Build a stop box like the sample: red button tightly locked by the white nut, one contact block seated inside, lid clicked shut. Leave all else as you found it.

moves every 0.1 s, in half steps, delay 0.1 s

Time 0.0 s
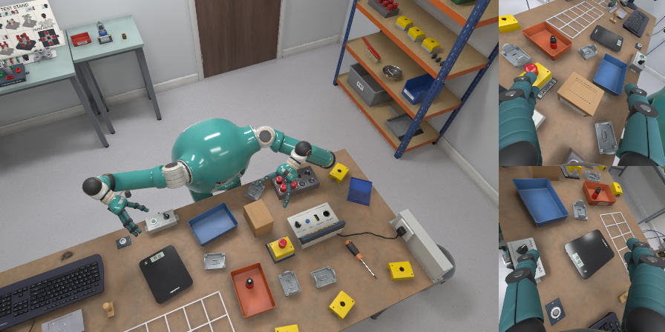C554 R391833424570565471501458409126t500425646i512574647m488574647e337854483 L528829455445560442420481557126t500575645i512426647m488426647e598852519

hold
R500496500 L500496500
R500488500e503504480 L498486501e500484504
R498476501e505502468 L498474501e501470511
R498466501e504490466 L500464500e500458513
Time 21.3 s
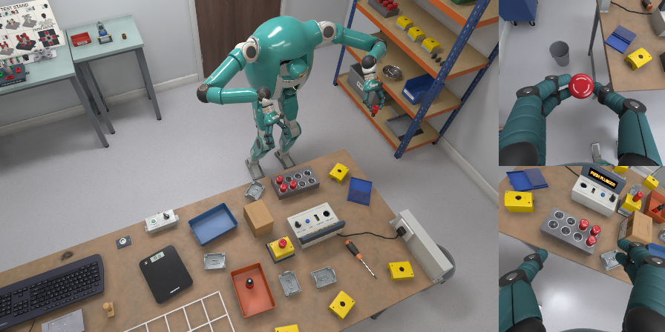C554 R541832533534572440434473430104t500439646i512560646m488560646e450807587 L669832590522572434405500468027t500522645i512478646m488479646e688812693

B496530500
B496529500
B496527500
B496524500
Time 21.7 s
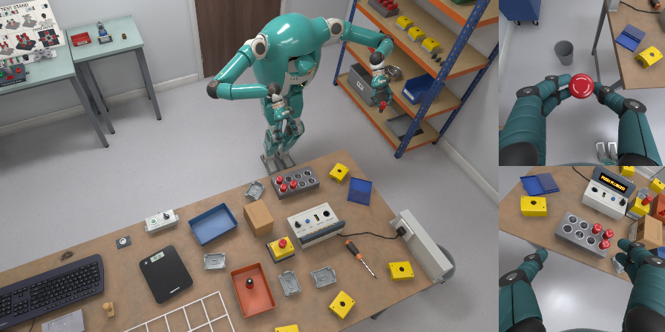C554 R553832541534572440434473430104t500439646i512560646m488560646e462807594 L681832598522572434405500468027t500522645i512478646m488479646e700812701

B497522500
B498520500
B498517500
B498515500
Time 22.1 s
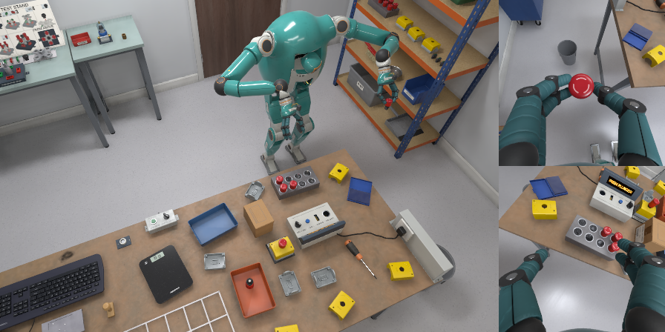C554 R561832546534572440434473430104t500439646i512560646m488560646e470807600 L689832603522572434405500468027t500522645i512478646m488479646e708812706

B498512500
B498509500
B499507500
hold
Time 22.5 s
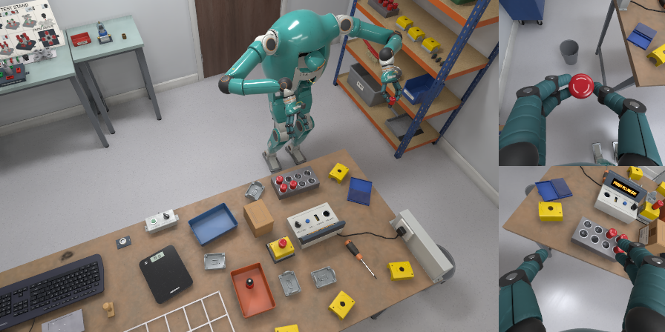C554 R566832549534572440434473430104t500439646i512560646m488560646e475807603 L694833606522572434405500468027t500522645i512478646m488479646e713812709

hold
hold
hold
hold
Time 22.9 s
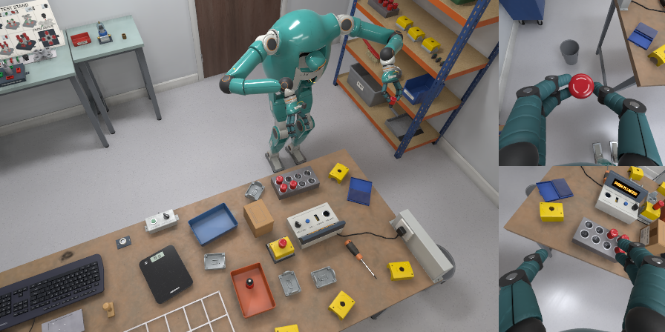C554 R567833549534572440434473430104t500439646i512560646m488560646e476807603 L695833606522572434405500468027t500522645i512478646m488479646e713812709

hold
hold
hold
R523514490500498493500
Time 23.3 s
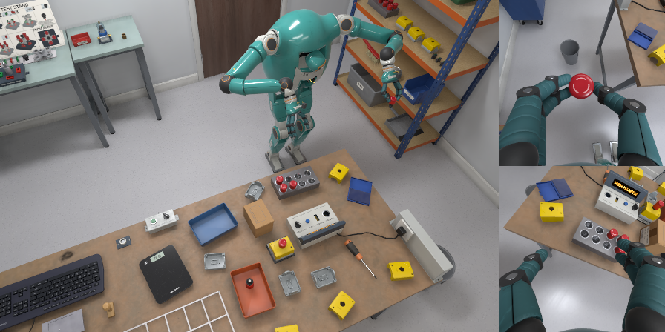C554 R567833549534572440434473430104t500439646i512560646m488560646e476807603 L695833606522572434405500468027t500522645i512478646m488479646e713812709

R551530479501494484500
R579548468500490477500
R595556460498488471500
R603562457500488470500
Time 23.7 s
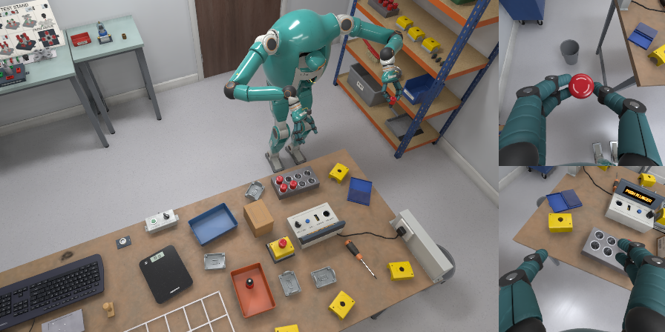C554 R580840544546567442435482426104t500439646i512560646m488560646e481815601 L695833606522572434405500468027t500522645i512478646m488479646e713812709

R603562457499488468500
R603562457499488468500
R595570460500488470500
R569576468500492480500
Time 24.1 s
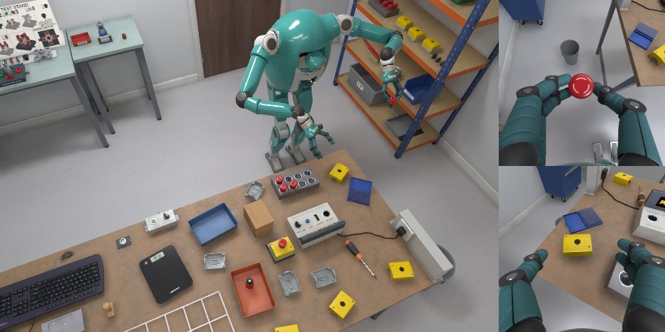C554 R603853535565555448440496420104t500439646i512560646m488560646e496830600 L695833606522572434405500468027t500522645i512478646m488479646e713812709

R537580479498498491500
R519566488498500497500
R510550493
R502526496
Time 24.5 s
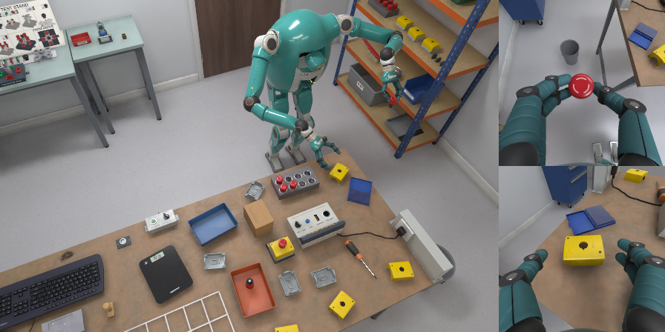C554 R611868531570550449442500419104t500439646i512560646m488560646e506838601 L695832606522572434405500468027t500522645i512478646m488479646e713812709

R500510500
hold
R500500500
R500502497
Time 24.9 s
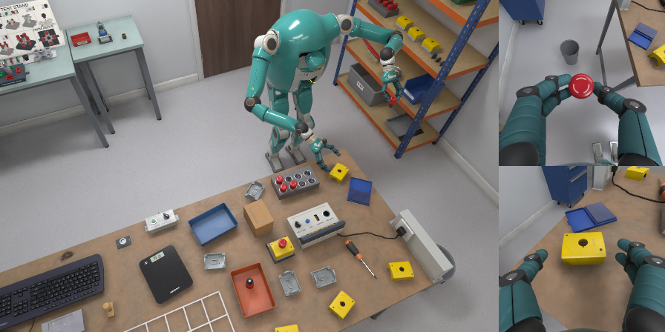C554 R612871531570550449442500419104t500439646i512560646m488560646e507839602 L695832606522572434405500468027t500522645i512478646m488479646e713812709

R507516492
R513532488
R516544485
R518548484
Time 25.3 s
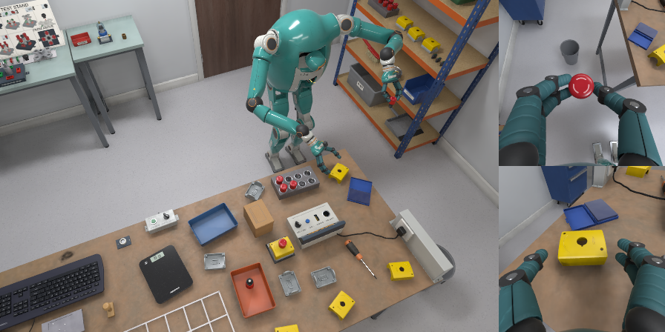C554 R614875529570550450442500419104t500439646i512560646m488560646e510840601 L695833606522572434405500468027t500522645i512478646m488479646e713812709

R515540486
R511530492
R505516496
hold
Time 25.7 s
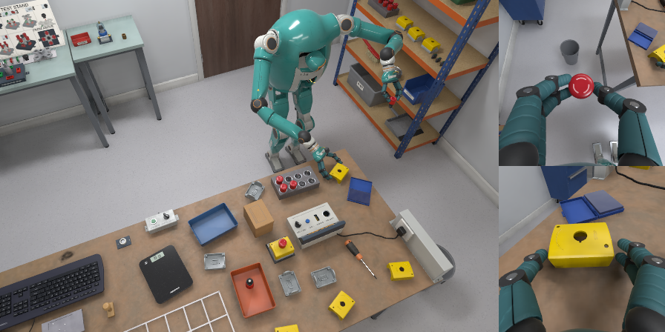C554 R617883527570550450442500419104t500439646i512560646m488560646e516841601 L695833606522572434405500468027t500522645i512478646m488479646e713812709

hold
Rt500505499i500495500m500495500
Rt500513499i500487500m500487500
Rt500512500
Rt500501500i500499500m500499500
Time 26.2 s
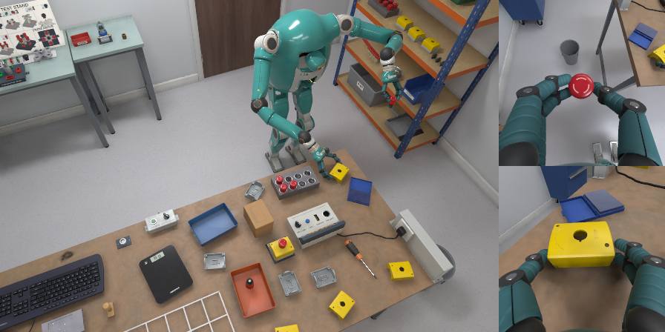C554 R617883527570550449442500419090t500446645i512553646m488553646e516841601 L695833606522572434405500468027t500522645i512478646m488479646e713812709

Rt500503501i500498501m500498501
Rt500510501i500493501m500493501
Rt500515501i500488501m500488501 Lt500487496m500511496
hold
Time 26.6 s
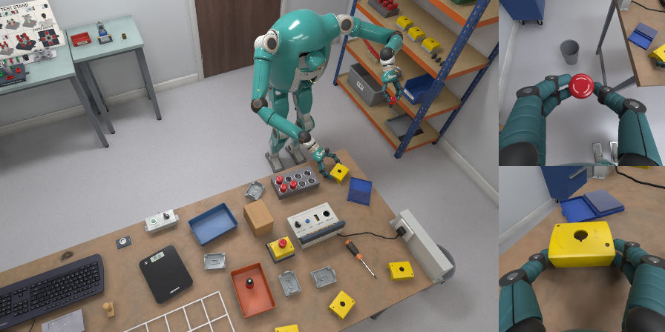C554 R616883527570550449442500419088t500447646i512552647m488552647e516841601 L695833606522572434405500468027t500522645i512478646m488479646e713812709

Rt500516500i500486500m500486500
hold
Rt500517499
R500496500
R500480500
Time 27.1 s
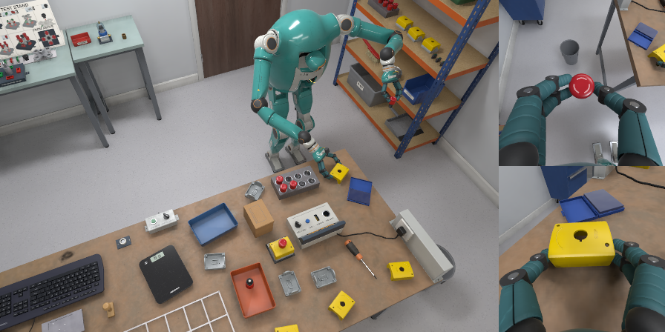C554 R616883527570550449442500419087t500447646i512551647m488551647e516841601 L695833606522572434405500468027t500522645i512478646m488479646e713812709

R500458500
R500428500
R495410504
R471406515504508502500
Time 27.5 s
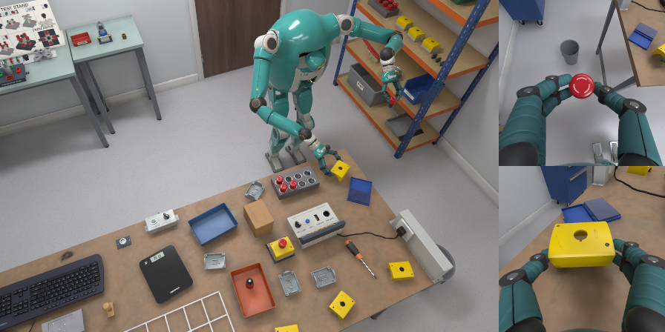C554 R616875527570550449442500419087t500447646i512551647m488551647e514839600 L695833606522572434405500468027t500522645i512478646m488479646e713812709

R442418529509514506500
R421428538512520509500
R411436542511522512500
R408440544511522512500
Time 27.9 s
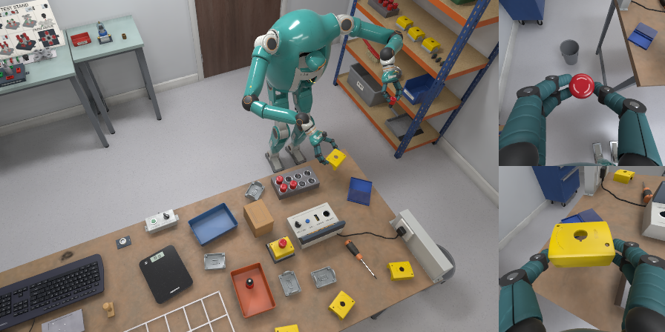C554 R605856532563555445434502425087t500447646i512551647m488551647e502834600 L695833606522572434405500468027t500522645i512478646m488479646e713812709

R408440544513522510500
R410442543513524510500
R411444542513522510500
R419450539510520510500
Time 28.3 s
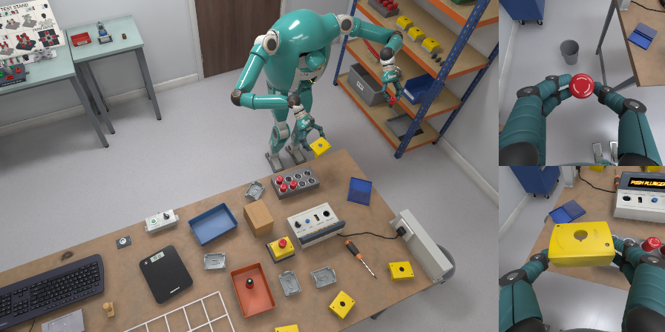C554 R584843541548564441422502438087t500447646i512551647m488551647e488826601 L695833606522572434405500469027t500522645i512478646m488479646e713812709

R431458532509518508500e464466509
R450468523508514507500
R465476517506508505500
R482490509504504502500
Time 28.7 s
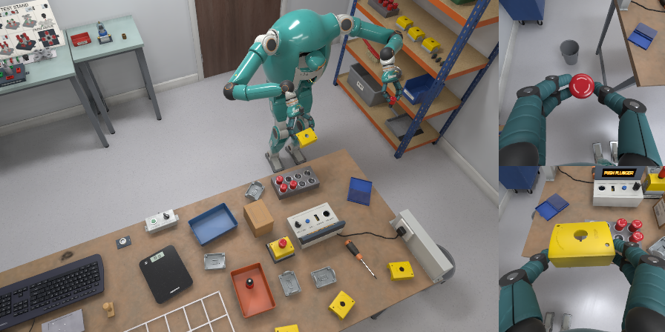C554 R569834548536570439414500449087t500447646i512551647m488551647e480818603 L695832606522572434405500468027t500522645i512478646m488479646e713812709

R494498502
hold
hold
hold
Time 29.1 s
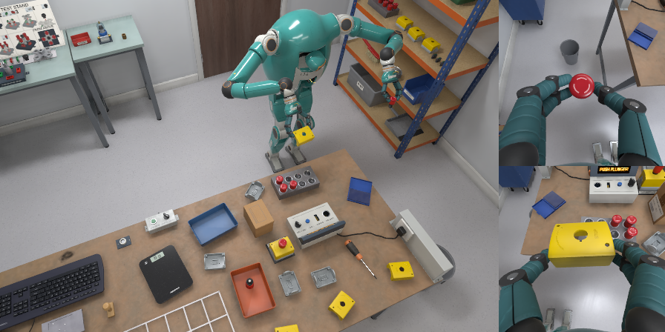C554 R567833549535572440413500450087t500447646i512551647m488551647e478816604 L695833606522572434405500468027t500522645i512478646m488479646e713812709

B500499500
B501497500
B502495500
B502493500
B502491500
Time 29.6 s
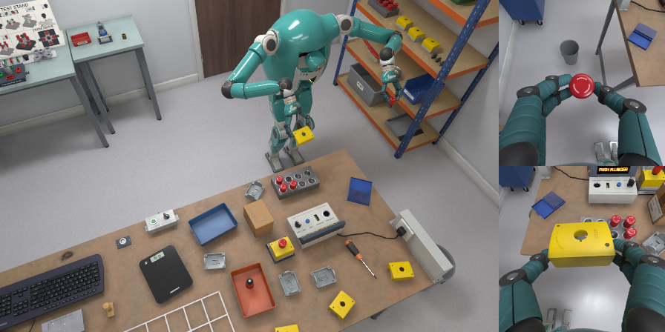C554 R566833548535572440413500450087t500447646i512551647m488551647e478816603 L694832606522572434405500468027t500522645i512478646m488479646e712812708

B503489500
B504486500
B505484500
B505483500
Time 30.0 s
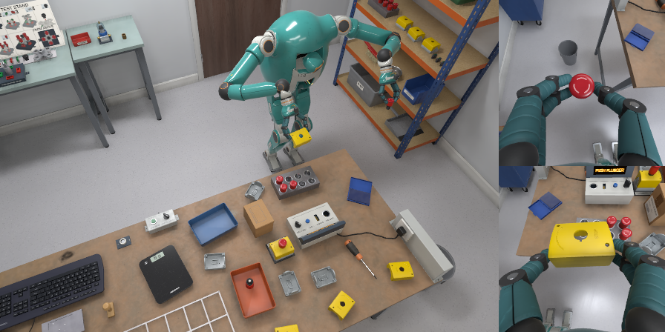C554 R562832545535572440413500450087t500447646i512551647m488551647e474816600 L690832603522572434405500468027t500522645i512478646m488479646e709812705

B505482500
B506479500
B507477501
B507476501
